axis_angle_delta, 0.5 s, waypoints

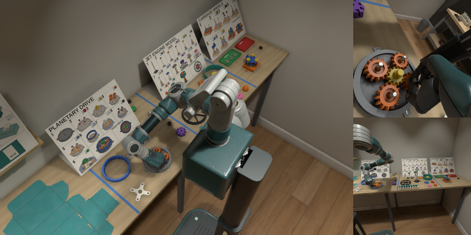R 340 -24 25, 0 0 -100, -87 -48 0, 0, tips 17 37 101, 19 59 102, 7 44 71, -10 40 63, -21 39 57. Base. Camera -150 525 1351, 34 -51 -79, -83 -56 0

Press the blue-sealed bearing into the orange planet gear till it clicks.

position: 0.0 -0.1 1.1; rotation: 0.87 0.48 -0.03 0.4; gripper: 0.9; thumb: 0.0 -0.8 0.6; index: -0.2 0.6 0.6; middle: 0.0 0.0 0.1; ring: 0.0 0.0 0.2; little: 0.0 0.0 0.1
base: 0.0 0.0 0.0
